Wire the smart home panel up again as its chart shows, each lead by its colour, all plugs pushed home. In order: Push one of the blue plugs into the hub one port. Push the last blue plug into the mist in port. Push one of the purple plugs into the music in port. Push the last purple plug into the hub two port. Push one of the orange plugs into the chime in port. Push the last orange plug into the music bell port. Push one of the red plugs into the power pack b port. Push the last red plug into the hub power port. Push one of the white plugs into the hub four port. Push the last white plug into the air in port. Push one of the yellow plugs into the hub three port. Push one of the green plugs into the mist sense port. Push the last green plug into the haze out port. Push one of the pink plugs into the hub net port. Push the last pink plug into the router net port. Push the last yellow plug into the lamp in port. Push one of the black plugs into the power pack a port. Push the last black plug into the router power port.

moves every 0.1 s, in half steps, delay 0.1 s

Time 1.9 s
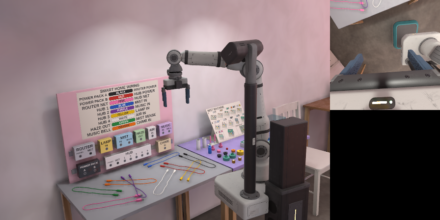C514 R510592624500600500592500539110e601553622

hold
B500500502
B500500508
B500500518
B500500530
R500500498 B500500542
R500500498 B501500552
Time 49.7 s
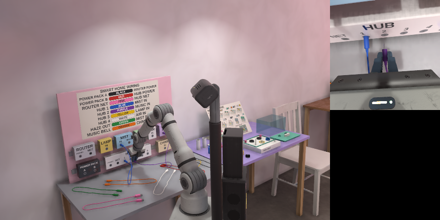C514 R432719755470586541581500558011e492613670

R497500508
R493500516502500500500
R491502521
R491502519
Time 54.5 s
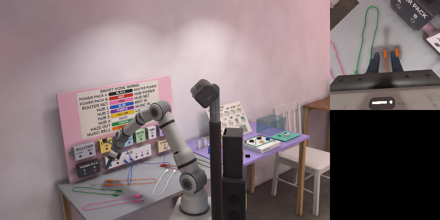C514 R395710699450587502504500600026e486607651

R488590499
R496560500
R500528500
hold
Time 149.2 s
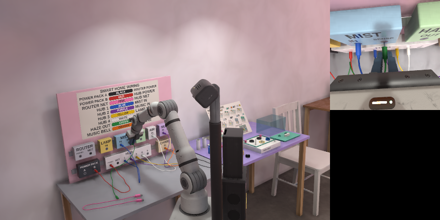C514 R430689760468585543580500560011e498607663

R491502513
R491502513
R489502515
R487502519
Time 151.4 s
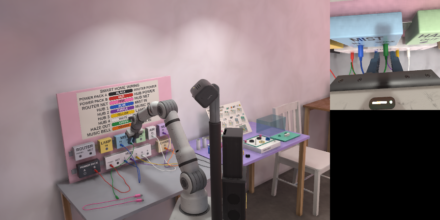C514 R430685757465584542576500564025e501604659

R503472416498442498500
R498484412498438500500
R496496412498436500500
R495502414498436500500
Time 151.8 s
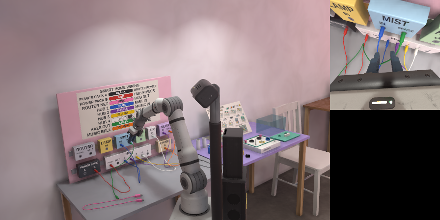C514 R430680740452585524545500590025e507599651

R493508418500434500500
R491512420500434498500
R489514423498436498500
R489516423498436498500
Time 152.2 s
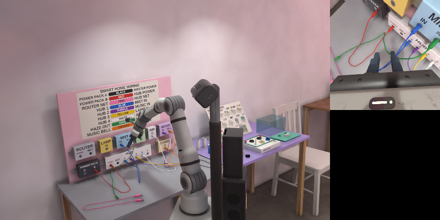C514 R429681723448585501500499600025e507599650

R489520425498436500500
R489522427498436500500
R489524429500436498500
R489526429500436498500
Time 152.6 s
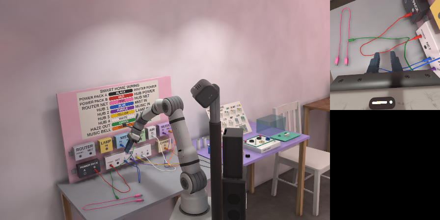C514 R426686707453585477455500589025e504600651

R489528429500436500500
R490530431500436500500
R490532431500436500500
R489534429500436498500
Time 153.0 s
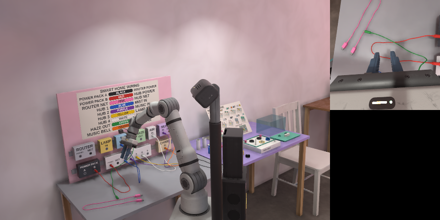C514 R424692692469586459420500560025e497603653

R490538431500436498500
R488540431500436500500
R487542429500438500500
R487548429500438500500
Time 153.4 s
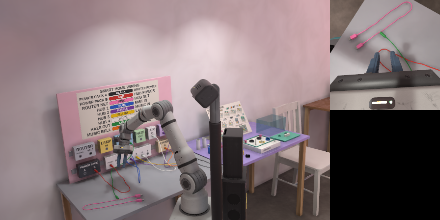C514 R422700678491586450402500517025e488606653

R487554427500436500500
R487562429500438500500
R488570433500440500500
R490576441500448500500
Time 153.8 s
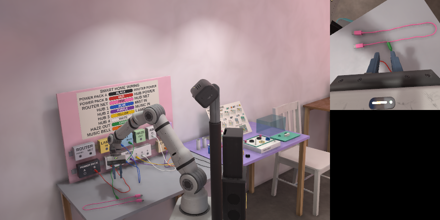C514 R419712663514586452404500472025e476612650

R493566460500468500500
R497548480500488502500
R500524494500498502500
hold
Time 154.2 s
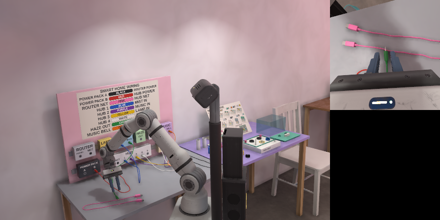C514 R417724656523587456412500453025e469616649

hold
hold
hold
R500512500
R500522500
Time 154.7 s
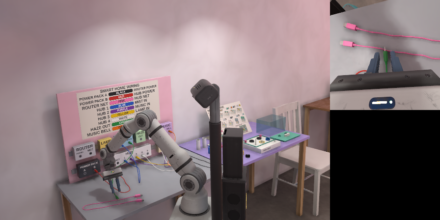C514 R417725655523587456411500454025e469616649

R500530500
R500530500500498500500
R500526500
R500520500
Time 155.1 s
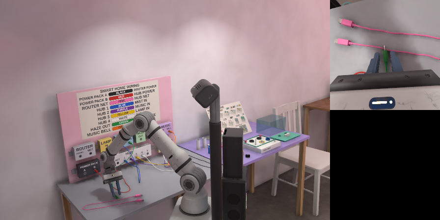C514 R417731655524586456412500453025e466619650

R500512500
R500508500
hold
hold
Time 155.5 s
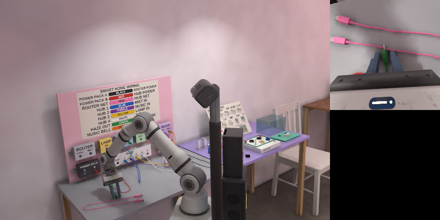C514 R417733655524586456412500453025e465620651

R500500500500500500474
hold
hold
hold
hold
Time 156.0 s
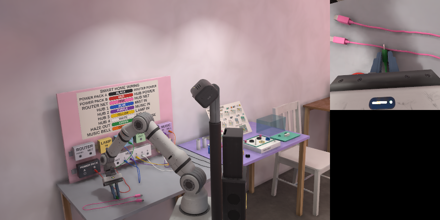C514 R417733655524586456412500453011e465620651

hold
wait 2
R504476500
R510448501500506500500
R530418506502522500500
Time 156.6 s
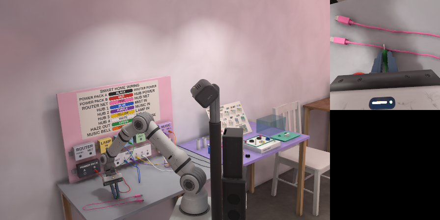C514 R418731655524586456412500453011e468617650

R551404513500538500500
R572404521500550500500
R582416531500558500500
R591430538500562498500
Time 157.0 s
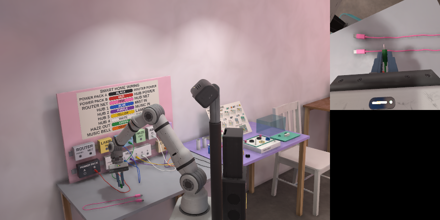C514 R429712659509587451402500481011e489603646

R595440546498562498500
R594450552498564498500
R592456556500564500500
R590462560502564500500
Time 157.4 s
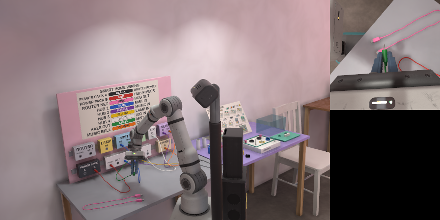C514 R448700668486586451404500527011e510596639

R586466565500566498500
R579472569500566498500
R575474573500566498500
R569476578500566498500
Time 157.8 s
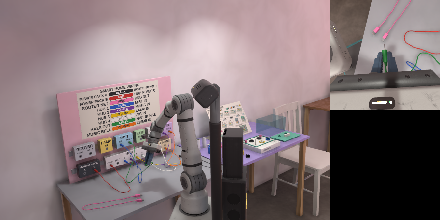C514 R466693682465586463427500568011e522593632

R563478582500566498500
R556482587502564498500
R548484589502566500500
R538486594502566500500
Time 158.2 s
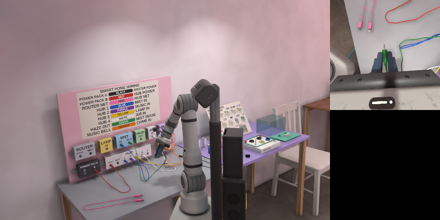C514 R479688698453586483466500594011e525593630

R526488599500566498500
R513490603500566498500
R497492608502566500500
R479494610502566500500
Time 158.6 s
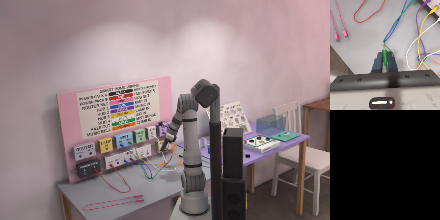C514 R484686719450586506513501599011e525593634

R461496611502566500500
R443500612502564500500
R429502609502560500500
R418506603502554500500
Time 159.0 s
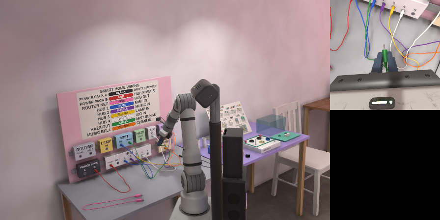C514 R476685741458587528556500583011e520596645

R412508598502548500500
R412512592502536500500
R417514585502524500500
R436514568502512500500
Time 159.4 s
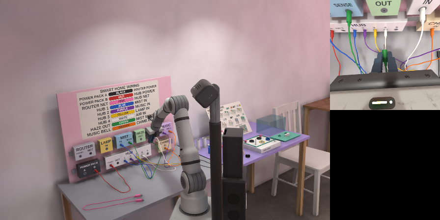C514 R459687761469587539579500562011e509602660

R457510545
R479504523
R493502508
hold
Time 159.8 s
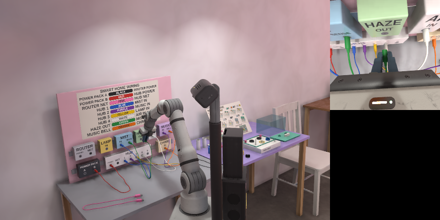C514 R452689769470586541581500559011e506606666

hold
hold
R495500508
R491500517500502502500
R489502523
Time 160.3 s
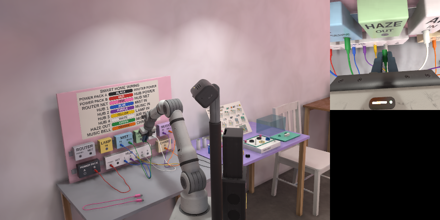C514 R451689770470586541581500559011e505607667

R489500521
R491500517
R493500510
R493500508
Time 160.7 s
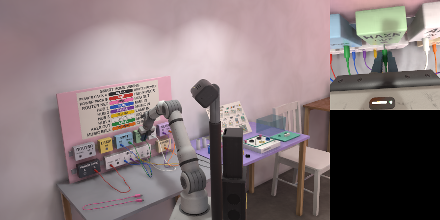C514 R449689774470586541581500558011e504609670

R493498510
R493500510
R491500513
R489500515
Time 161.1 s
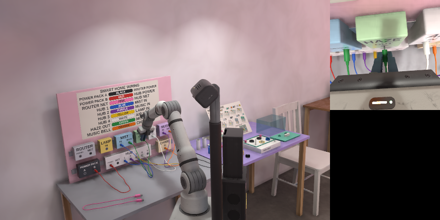C514 R448689776470586541581500559011e503611672

R489500513
R489500515
R487500517
R489500515
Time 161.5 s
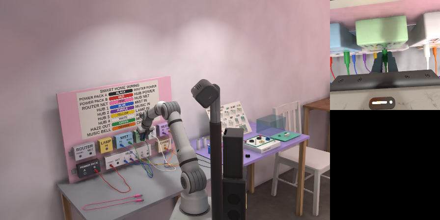C514 R447689777471587540581500559011e502612674

hold
R496500504504500502500
R500500500
R502500498
